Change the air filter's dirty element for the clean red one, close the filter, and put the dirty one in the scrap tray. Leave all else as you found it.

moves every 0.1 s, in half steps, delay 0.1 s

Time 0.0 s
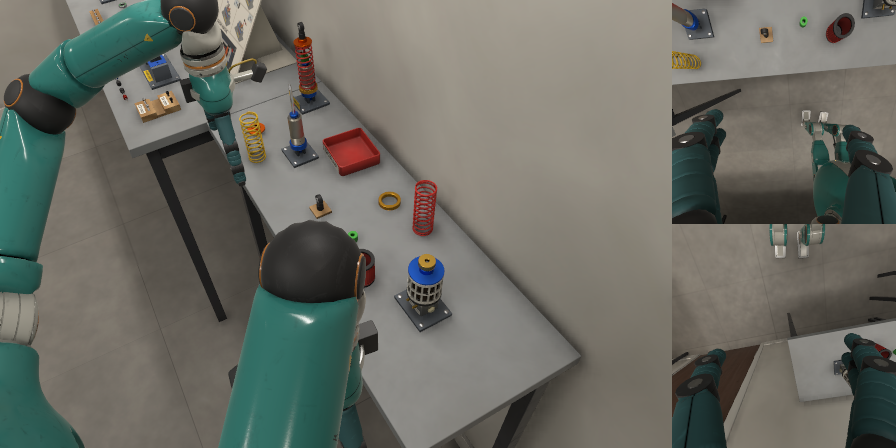C548 R491634307500600500465500594126t500425646i512574647m488574647e471600239 L448638416499600500534500406126t500575645i512426647m488426647e382613418

hold
B504502500
B513506500
B525511500
B537516500
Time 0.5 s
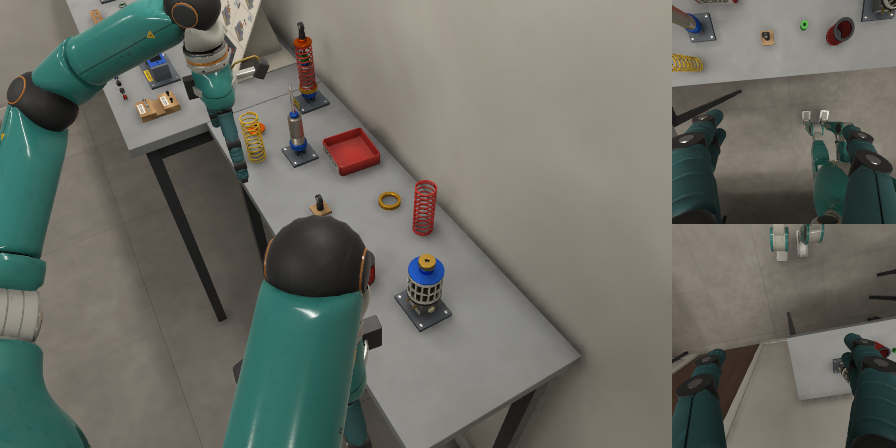C548 R493633309500600500465500594126t500425646i512574647m488574647e473600241 L450637419500600500534500406126t500575645i512426647m488426647e384613420

B547520500
B553522499
B555523499
B555524500
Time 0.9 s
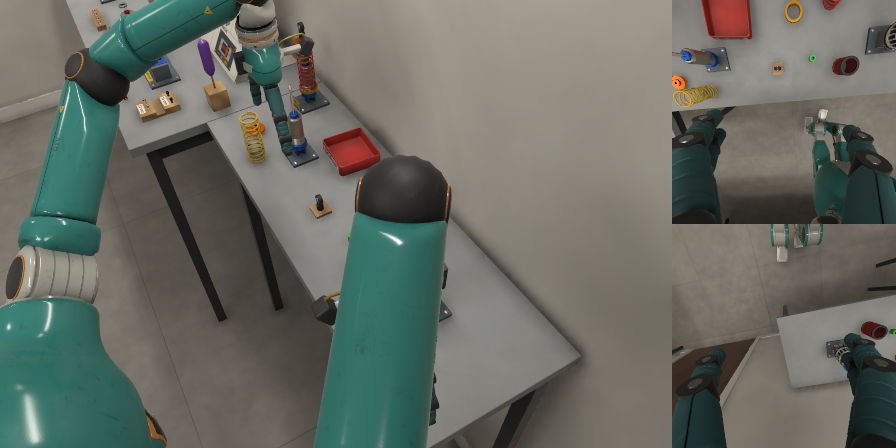C548 R510634325500600500466500594126t500425646i512574647m488574647e488600255 L468638435500600500534500406126t500575645i512426647m488426647e399613434

B551523500
B545520500
B536515500
B525510500
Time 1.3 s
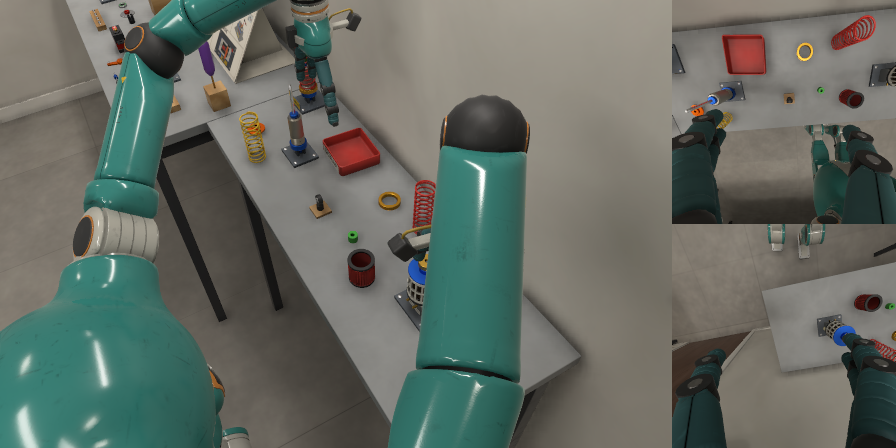C548 R528634342499600499466500594126t500425646i512574647m488574647e506600272 L485638452499600500534500406126t500575645i512426647m488426647e417613451

B512505500
hold
hold
hold
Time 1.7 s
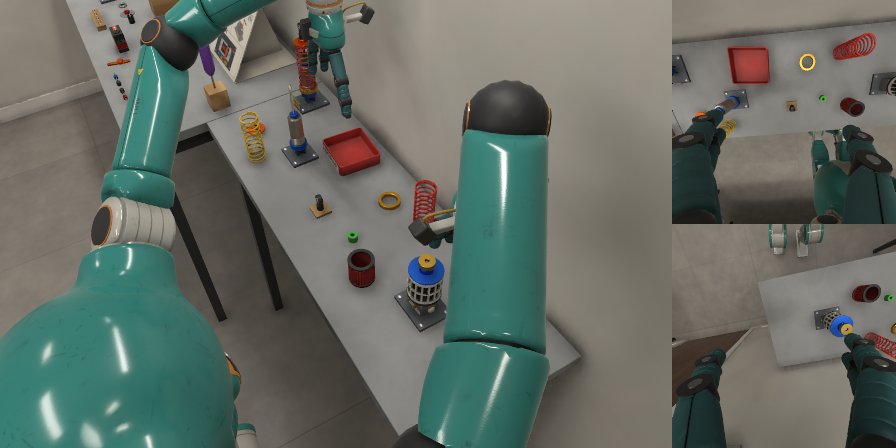C548 R531633345500600500466500594126t500425646i512574647m488574647e512600277 L489638455499600500534500406126t500575645i512426647m488426647e423613456

hold
hold
hold
hold
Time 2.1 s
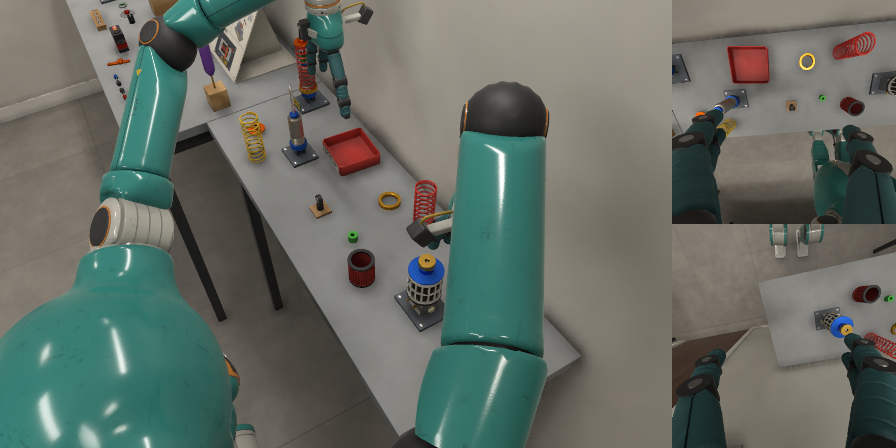C548 R531634345500600500466500594126t500425646i512574647m488574647e512600277 L488638454499600500534500406126t500575645i512426647m488426647e422613456

R498506510500514500500t500505500i500495500m500495500
R496514522500532500500t500512500i500488500m500488500
R494522535500558500500t500511500i500489500m500489500
R492528545500582500500t500509499i500490499m500490499e490490534
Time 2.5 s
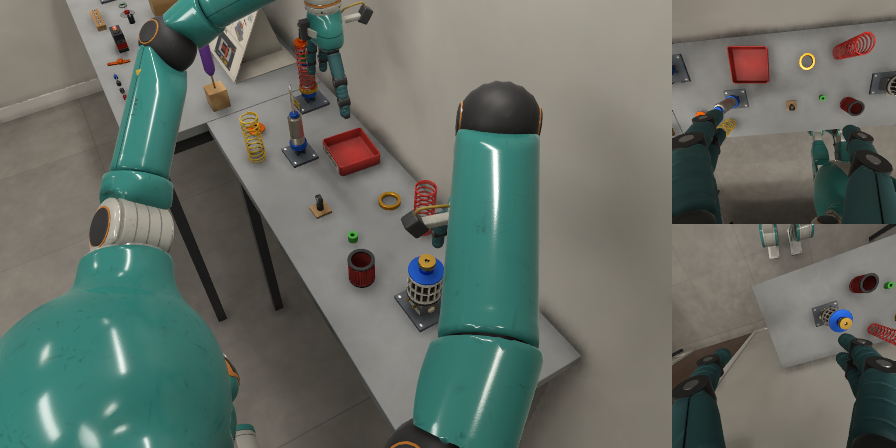C548 R530636348500600500482500598114t500434646i512565647m488565647e512600278 L488638454499600500534500406126t500575645i512426647m488426647e422613456

R492530548500594500500t500507499i500490499m500490499e493494537
R491528544500596500500t500506500i500489500m500489500e499504534
R494528541500598500500t500506500i500488500m500488500e503510533
R496524539500598500500t500507500i500487500m500487500e502508531
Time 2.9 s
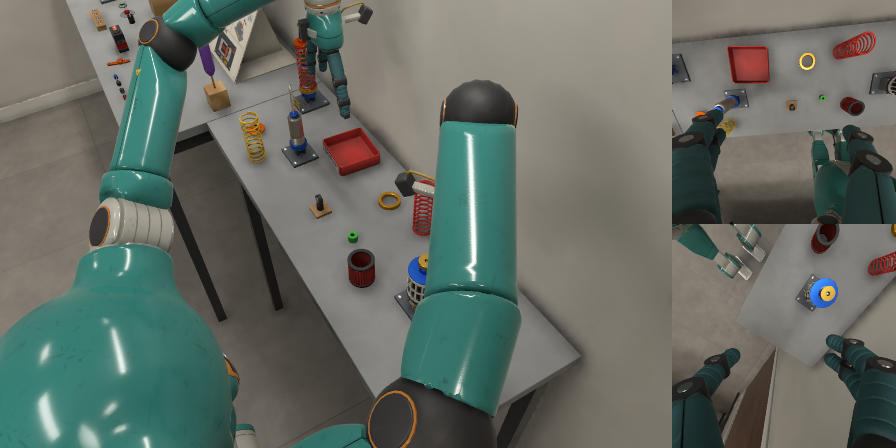C548 R529642358499600499550501586092t500443646i512552647m488552647e511600286 L488638454499600500534500406126t500575645i512426647m488426647e422613456

R493522539501598499500t500508500i500488500m500488500e499504531
R491524538501598499500t500508500i500488500m500488500e500510530
R493526537500598500500t500509500i500488500m500488500e499510531
R494526538500598500500t500509500i500488500m500488500e500512533
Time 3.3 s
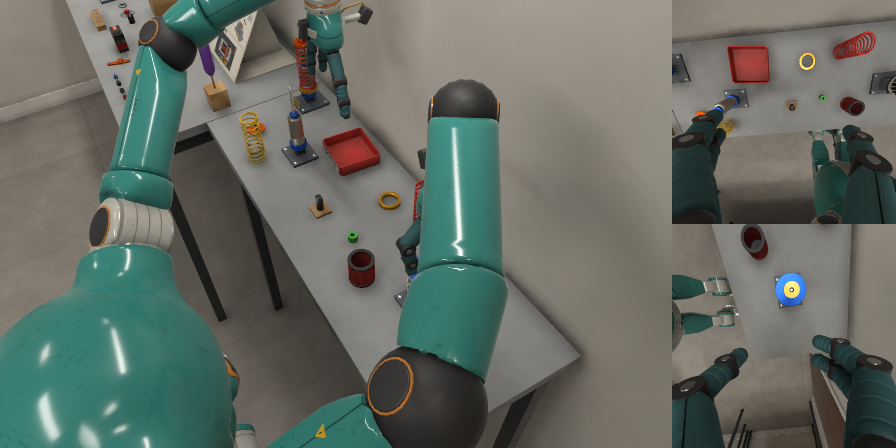C548 R527647366500600499596500529068t500452646i512537647m488537647e511601293 L488638454499600500534500406126t500575645i512426647m488426647e422613456

R493526539500598500500t500509500i500495500m500495500
R493528539501598499500t500511500i500495500m500495500e499514534
R494530541501598499500t500512500i500496500m500496500
R494536541500596500500t500504500i500499500m500499500
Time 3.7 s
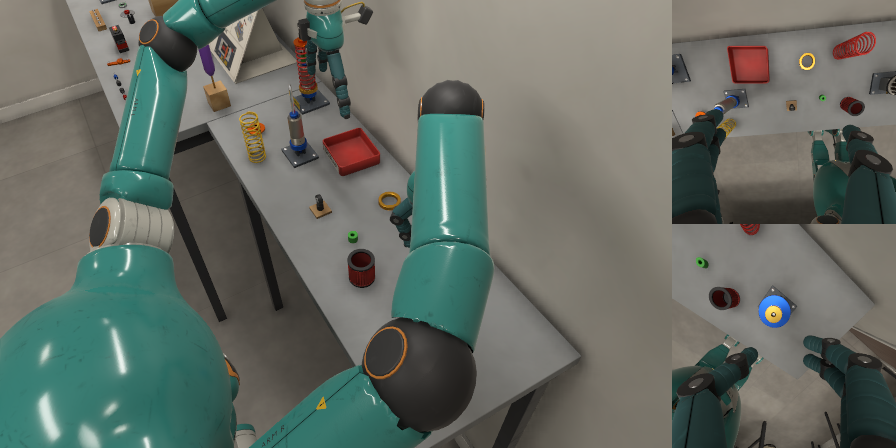C548 R526653375500600499590500456047t500464646i512528647m488528647e510604301 L488638454499600500534500406126t500575645i512426647m488426647e423613456

R493540537500588500500t500507498i500492498m500492498e500518530
R495542529500574500500t500504500i500499500m500499500
R496536517501544499500t500508499i500495499m500495499
R500526506t500517495i500489497m500489497
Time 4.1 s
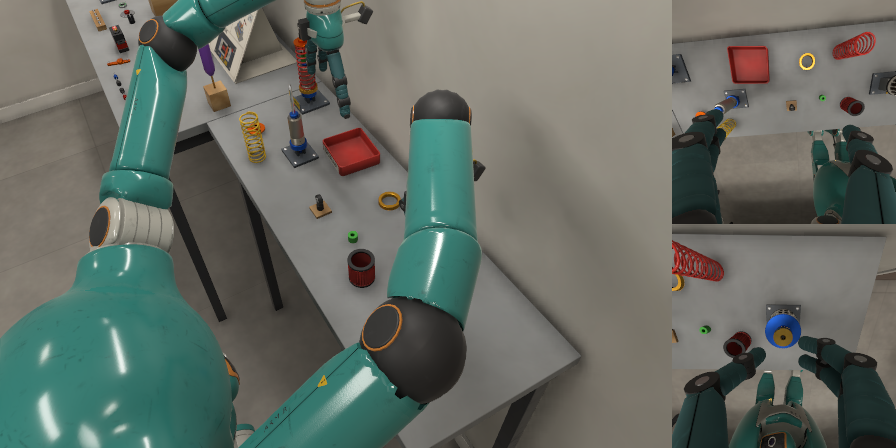C548 R524662382500600499549499413035t500472645i512524646m488524646e510608309 L488638454499600500534500406126t500575645i512426647m488426647e422613456

R500512500t500500501i500502501m500502501
Rt500495502
hold
hold
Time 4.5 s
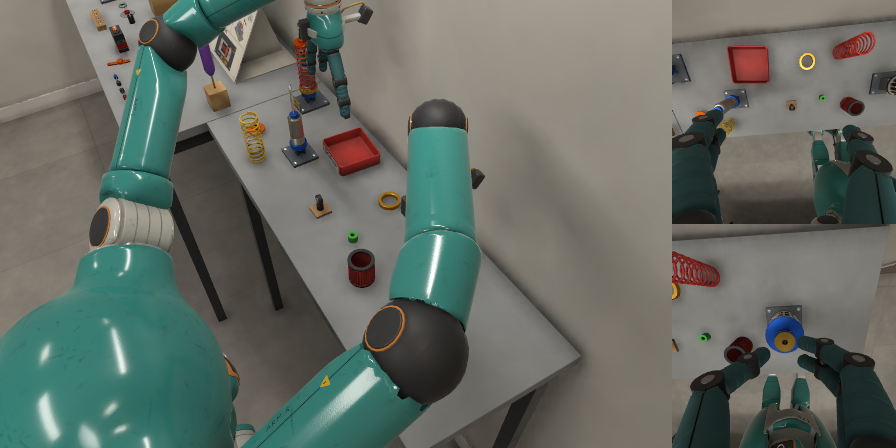C548 R524665382500600500547500412032t500475645i512524647m488524647e510609309 L488638454499600500534500406126t500575645i512426647m488426647e422613456

hold
hold
R503506500500510500500t500503499i500497499m500497499
R504516502500520500500t500510497i500492498m500492498
R503526500499532501500t500504499i500497499m500497499
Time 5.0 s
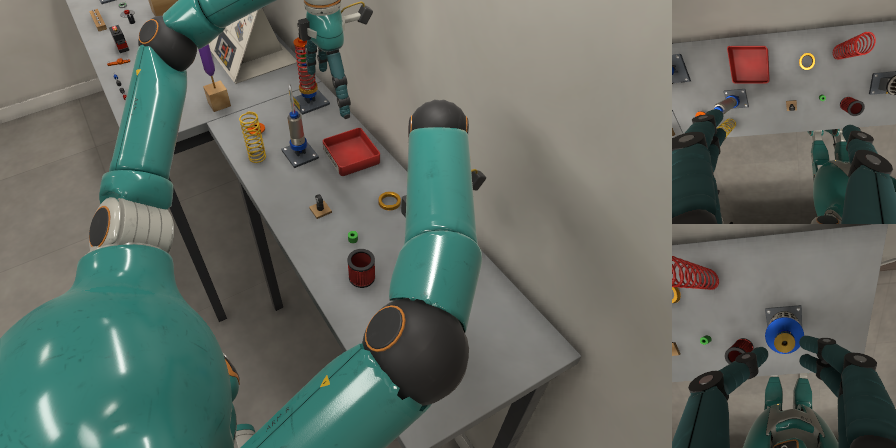C548 R525666383500600500543500410032t500475645i512524646m488524646e510609309 L488638454499600500534500406126t500575645i512426647m488426647e422613456

R500532500500540500500t500509497i500492498m500492498
R500526500500534500500t500496502i500502501m500502501
R500516500501522501500i500503501m500503501
R500510500500510500500
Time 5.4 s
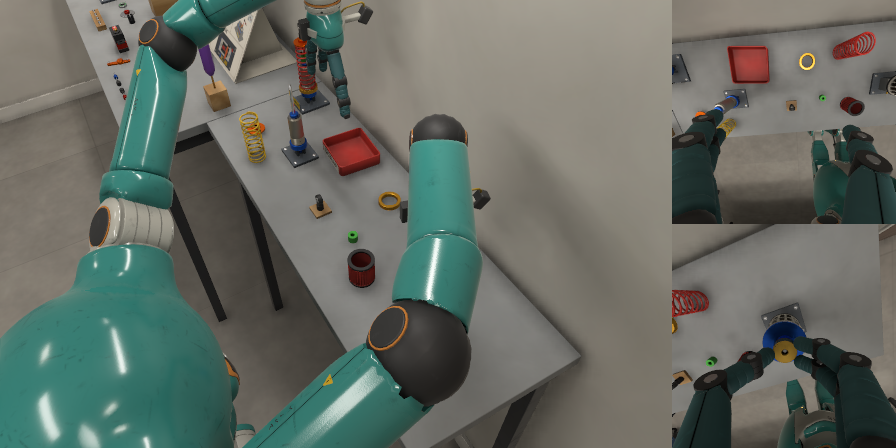C548 R525671383500600499519500402023t500479644i512520646m488520646e511610309 L488638454499600500534500406126t500575645i512426647m488426647e422613456

hold
R500500500500500500500
hold
Rt500505500i500497501m500497501
Ri500496501m500496501
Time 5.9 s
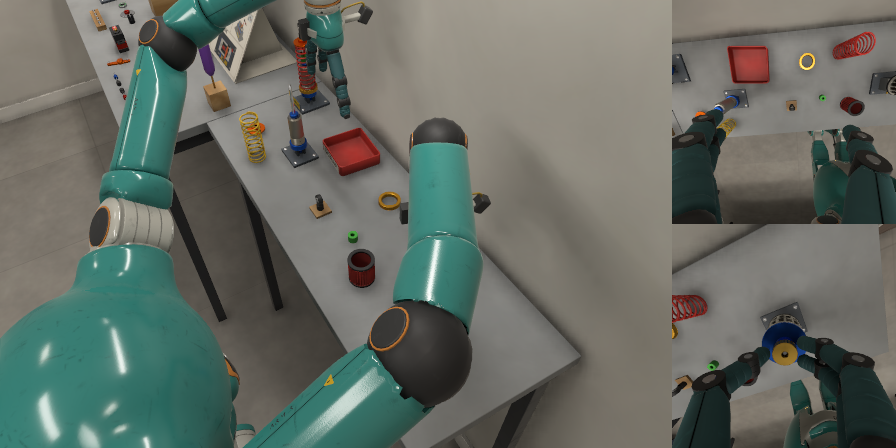C548 R525672383500600500516500401029t500476646i512522646m488522646e511610309 L488638454499600500534500406126t500575645i512426647m488426647e422613456

Rt500506500i500495500m500495500
R500500500500498500500t500506500i500494500m500494500
R500500500500494500500t500500499i500494500m500494500
R500500500500482500500t500503499i500498499m500497499e499498501
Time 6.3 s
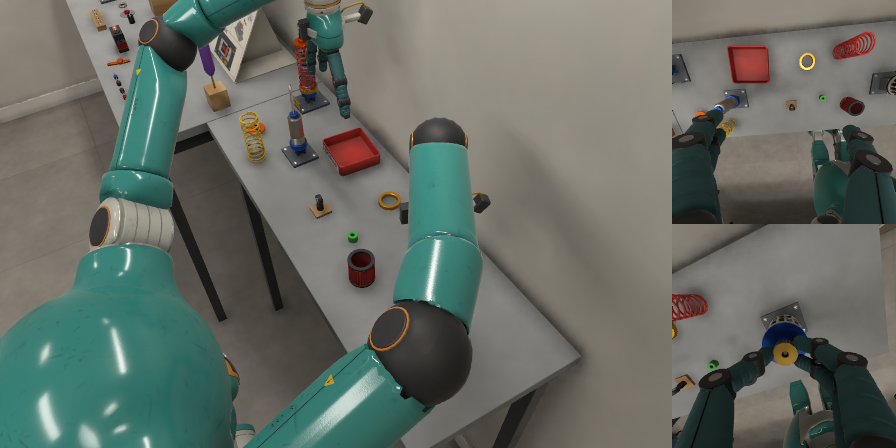C548 R525672383500600500518500402020t500481646i512518647m488518647e511610309 L488638454499600500534500406126t500575645i512426647m488426647e422613456

R500500500500464500500t500509496i500494497m500494497
R500500500500430500500t500515495i500492496m500492496
R500500500500400500500t500512496i500493497m500493497e513518496
R501498499500388500500
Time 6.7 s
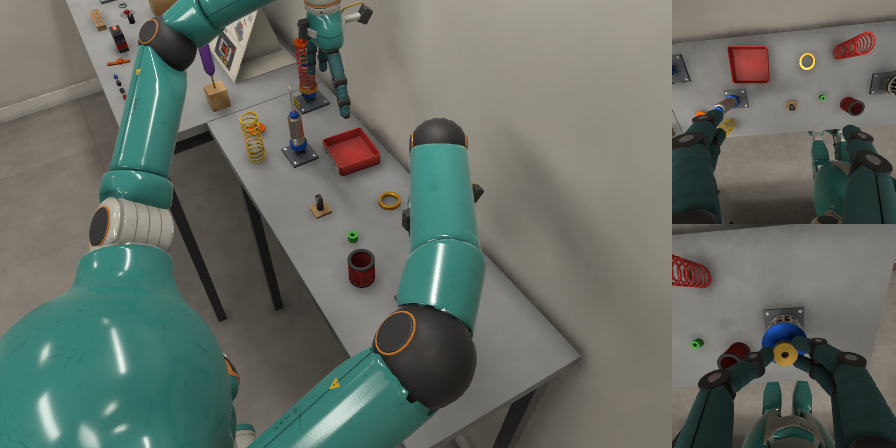C548 R525672383500600500555500416017t500482645i512517646m488517647e512611309 L488638454499600500534500406126t500575645i512426647m488426647e422613456

R503498500500386500500m500492497
R503498500500384500500t500512495i500492497m500491497e513520499
R503498500500384500500t500514495i500491497m500490497
R503498500500384500500t500515494i500490497m500489496e508514500
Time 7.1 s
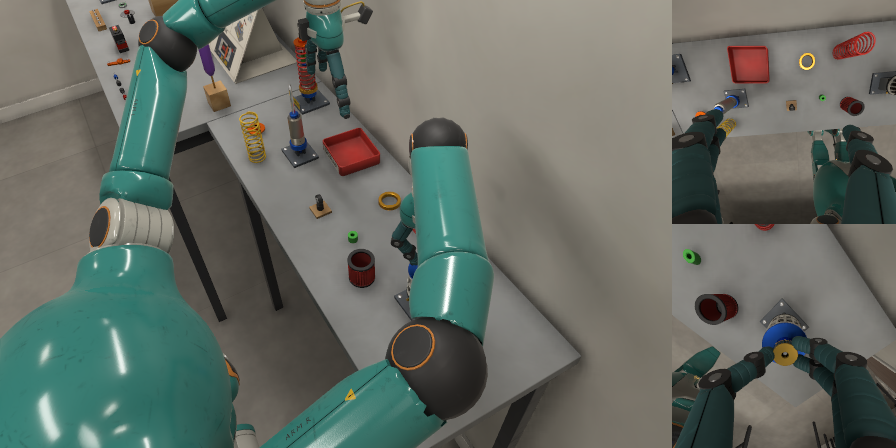C548 R524672382500600499599500488017t500482645i512516646m488517646e515616308 L488638454500600500534500406126t500575645i512426647m488426647e422613456

R504498502500386500500m500490496
R503500503501386499500i500491497
R503500503501384499500e508516500
R503498503500384500500
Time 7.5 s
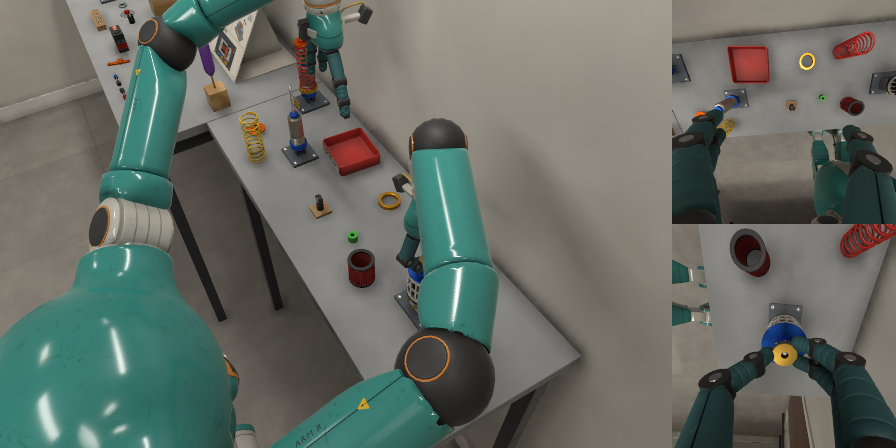C548 R525672382500600500573500568017t500482646i512516646m488516646e518620308 L488638454499600500533500406126t500575645i512426647m488426647e422613456

R503498503500384500500e506514503
R501498501500384500500
R500498503500386500500
R500500503500384500500e503510503
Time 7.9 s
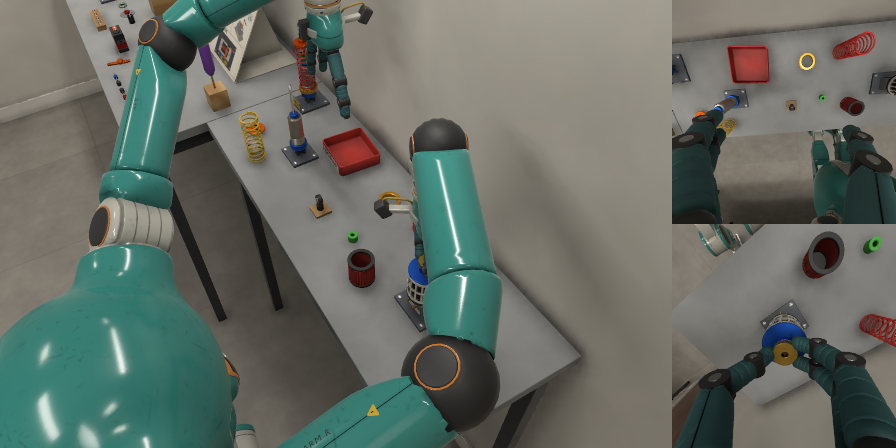C548 R525672382500600499494501600017t500482646i512516646m488516646e519623308 L488638454499600500534500406126t500575645i512426647m488426647e422613456

R500498503500384500500
R500498503500384500500
R500500503501386501500e504512504
R500498503500386500500
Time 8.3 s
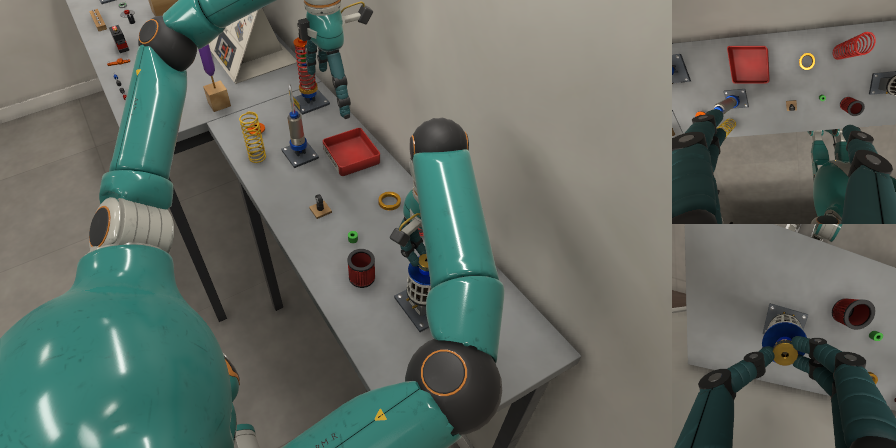C548 R525672382500600499420500560017t500482645i512516646m488516646e521627309 L488638454499600500534500406126t500575645i512426647m488426647e422613456

R499498501500384500500
R499500501500384500500e503510503
R499498501500384500500
R499498501500384500500
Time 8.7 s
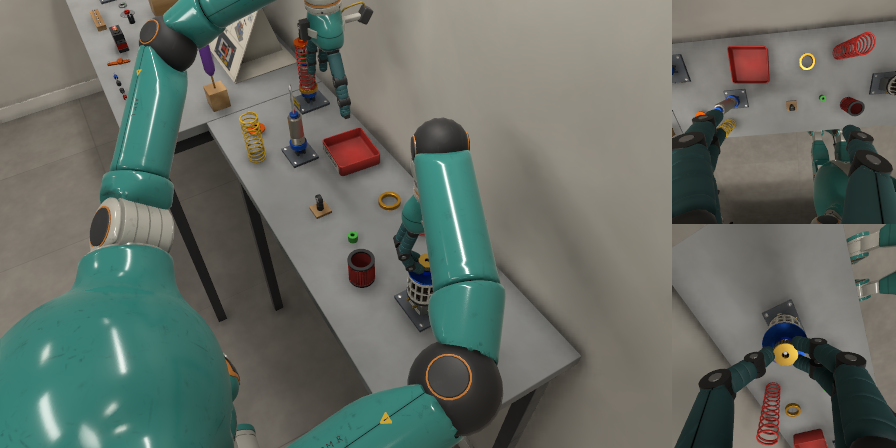C548 R525672383500600500403500477017t500482645i512516646m488517646e521629309 L489638454499600500534500406126t500575645i512426647m488426647e422613456

R499500501500384500500e501506504
R500500500500384500500
R499498499500392500500
R499498499500434500500
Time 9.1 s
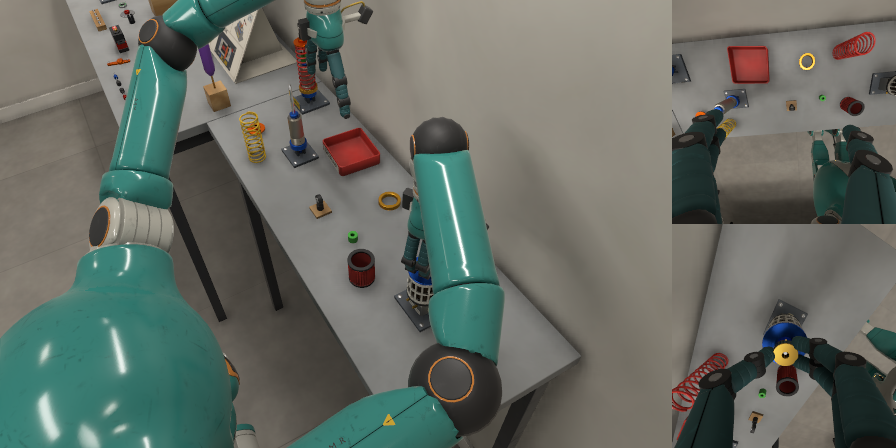C548 R525672383500600500455500411017t500482645i512516646m488517646e522631310 L488638454499600500534500406126t500575645i512426647m488426647e422613456

R501500499500476500500
hold
hold
R501500499500502500500t500511496i500493498m500492498
R501498499500504500500t500504499i500497499m500497499
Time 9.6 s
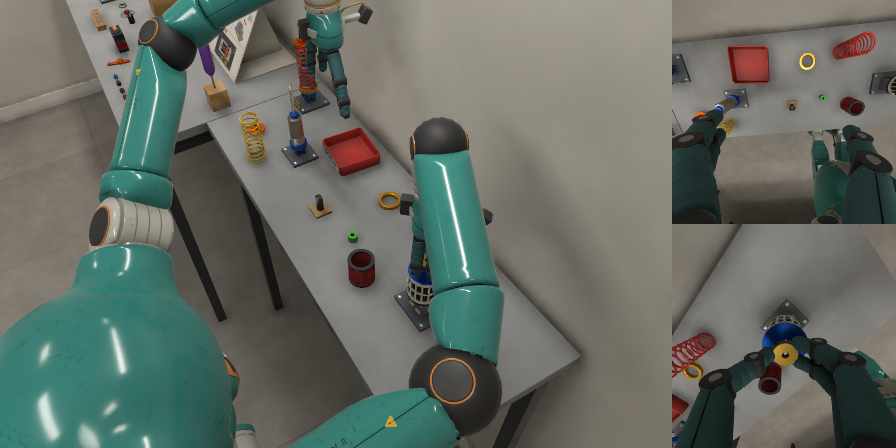C548 R525672383500600500474500404017t500482645i512516646m488517646e522633310 L488638454499600500534500406126t500575645i512426647m488426647e422613456

R501498499500512500500t500499500i500501500m500501500
R500500500500528500500t500498500i500502500m500502500
R500500500500564500500t500497500i500503500m500503500e497488497
R500500500500598500500t500496500i500505500m500504500
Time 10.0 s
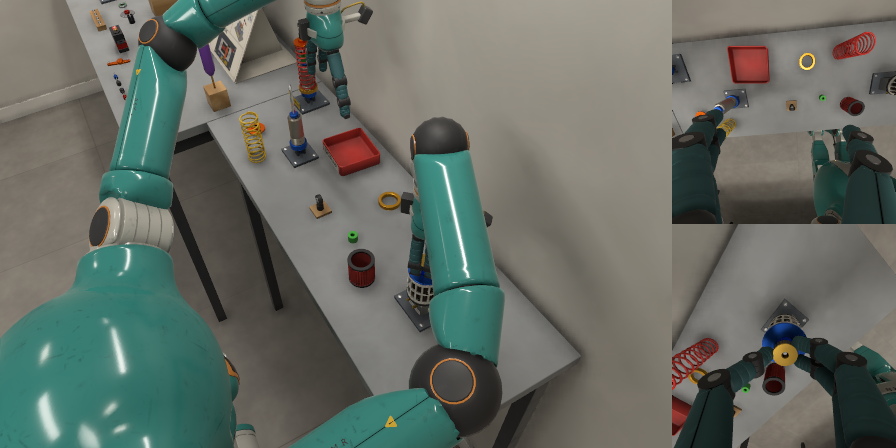C548 R525672383500600500463500407021t500480646i512518647m488519647e522633310 L488638454499600500534500406126t500575645i512426647m488426647e422613456

R499500499500612500500
R499500501500614500500i500503500e497492497
R500500500500616500500
R500500500500616500500e496484498
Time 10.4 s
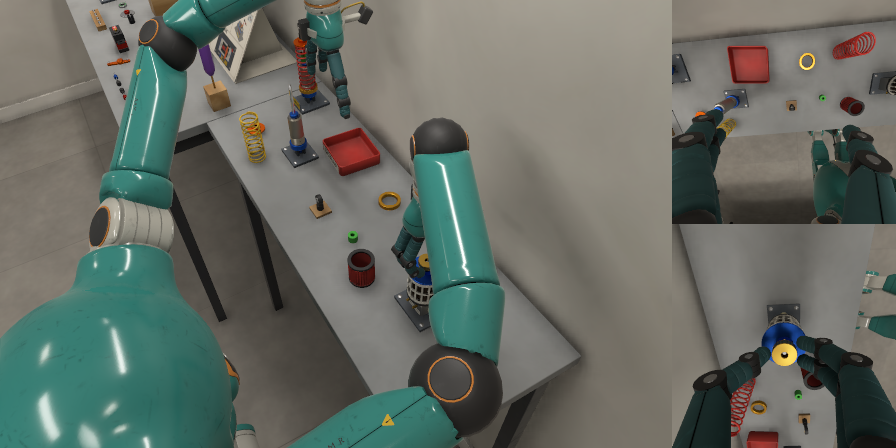C548 R525672383500600500408500461028t500476646i512522647m488522647e521630310 L488638454499600500534500406126t500575645i512426647m488426647e422613456

R500498500500614500500
R500498500500616500500
R500502500500616500500e496488496
R500502500500614500500
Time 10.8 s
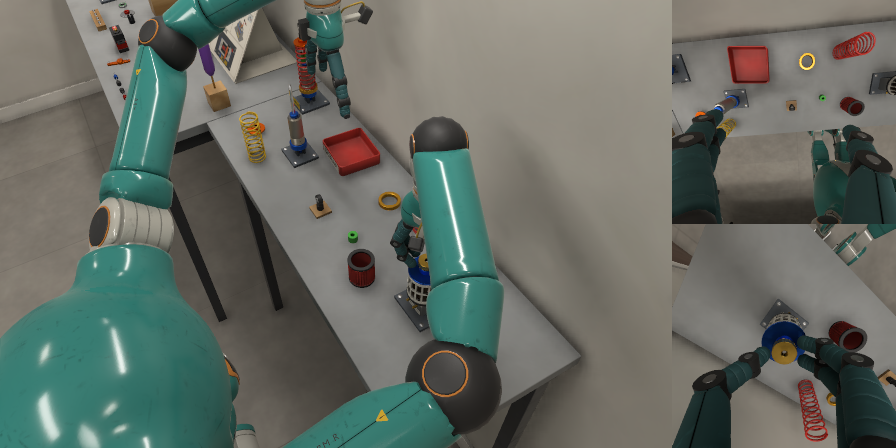C548 R525672383500600500411500546029t500476646i512523647m488523647e521628309 L488638454499600500534500406126t500575645i512426647m488426647e422613456

R500498500500616500500
R500498500500616500500e494486497
R500500500500614500500
R500500500500614500500e493482495
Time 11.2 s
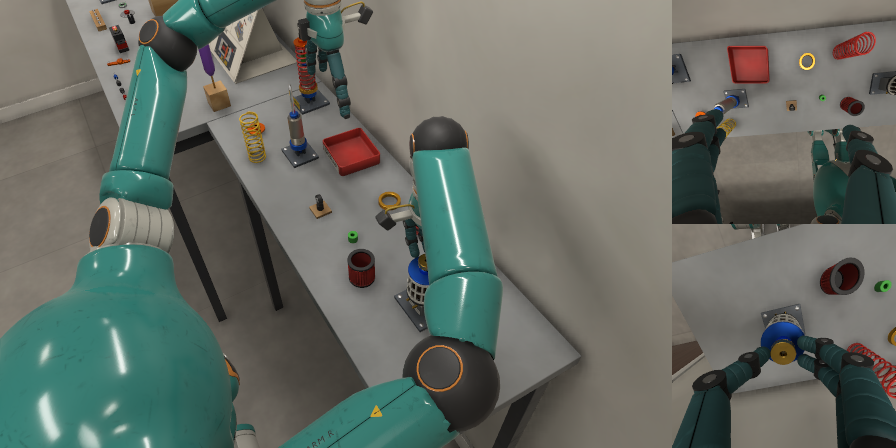C548 R525672383500600499479501598029t500476646i512523647m488523647e520625309 L488638454499600500534500406126t500575645i512426647m488426647e422613456

R500500500500616500500
R500500500501616499500e493482495
R500500500501616499500
R500500500500616500500e490482498
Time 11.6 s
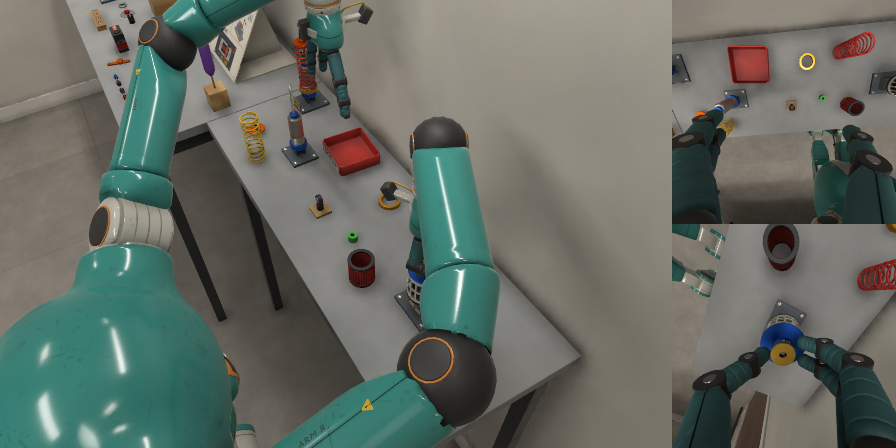C548 R525672383500600499561500579029t500476646i512523647m488523647e518621308 L488638454499600500534500406126t500575645i512426647m488426647e422613456

R499500501501614501500
R500500500500614500500e490482498
R500498500500614500500
R500500500500614500500e487478501
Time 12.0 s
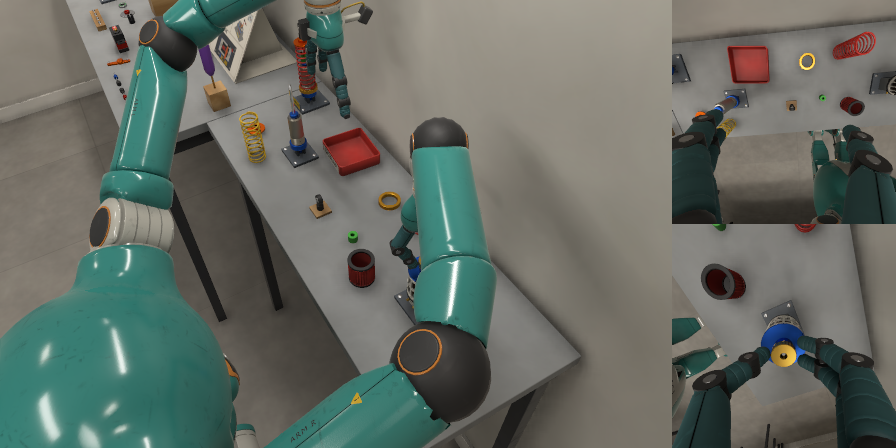C548 R525672383500600499600500504029t500476646i512523647m488523647e516617308 L488638454499600500534500406126t500575645i512426647m488426647e422613456

R500500500500616500500
R500500500500616500500
R500500500500614500500e484478501
R500500500500606500500
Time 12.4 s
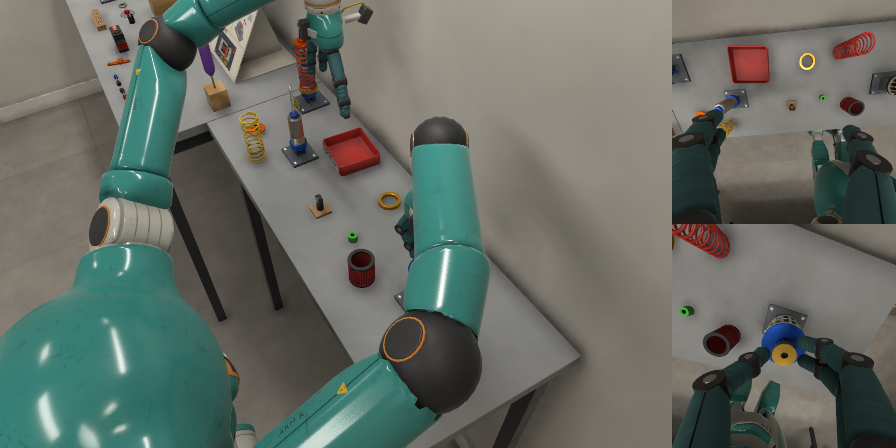C548 R525672383500600499567500426029t500476646i512523647m488523647e514613309 L488638454499600500534500406126t500575645i512426647m488426647e422613456

R499498501500566500500
R500500500500524500500
hold
hold
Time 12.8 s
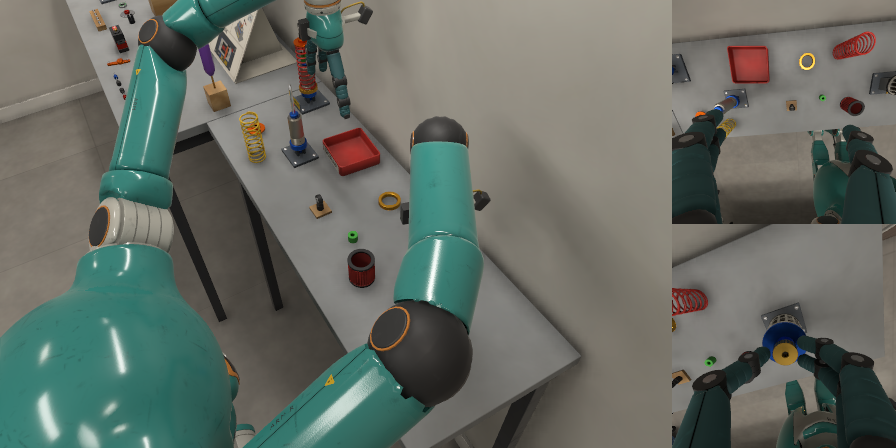C548 R525672383499600500522500402029t500476646i512523647m488523647e512610309 L488638454499600500534500406126t500575645i512426647m488426647e422613456

Rt500505500i500495500m500495500
Rt500506500
R500500500500498500500t500506500i500495500m500494500
R500500500500494500500t500501500i500494500m500494500
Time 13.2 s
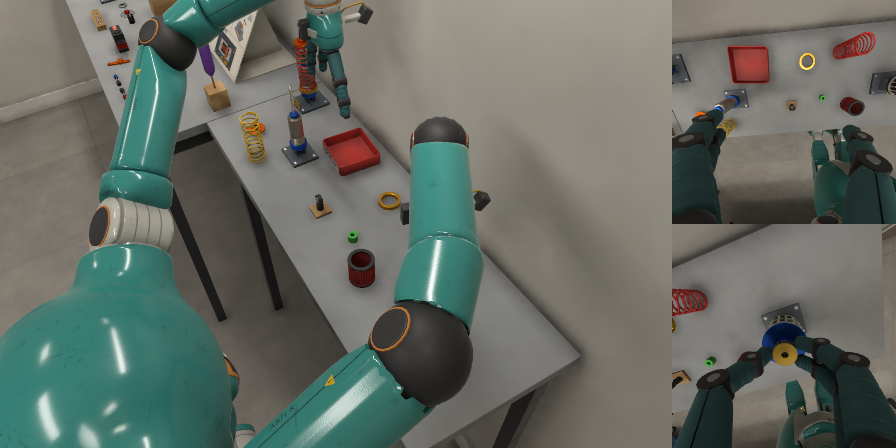C548 R525672383499600500522500402022t500480646i512519647m488519647e512610309 L488638454499600500534500406126t500575645i512426647m488426647e422613456

R500500500500480500500i500499500m500497500
R500500500500464500500t500507497i500496498m500496498
R500500500500432500500t500513495i500492497m500493497e507510499
R500500500500402500500t500517494i500489496m500490496
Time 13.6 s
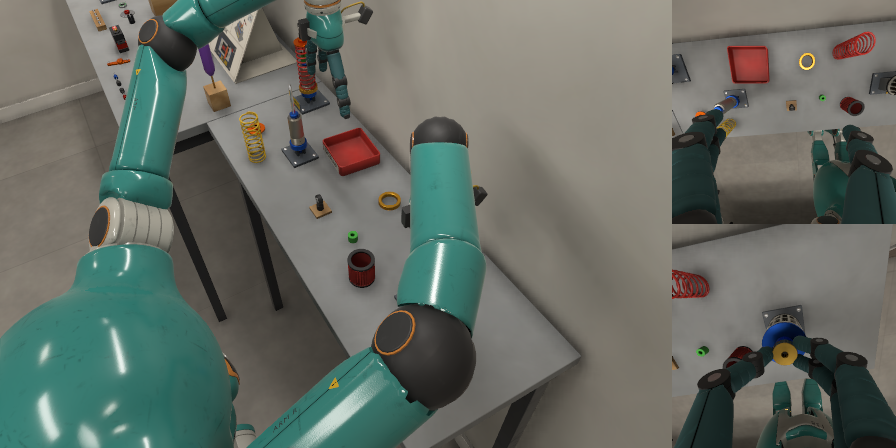C548 R525672383499600500542500409019t500481646i512518647m488516647e512611309 L488638454499600500534500406126t500575645i512426647m488426647e422613456

R500500500500388500500t500515494
R503500500500386500500m500490496e511518498
R503500500500386500500i500489496
R503500500500386500500
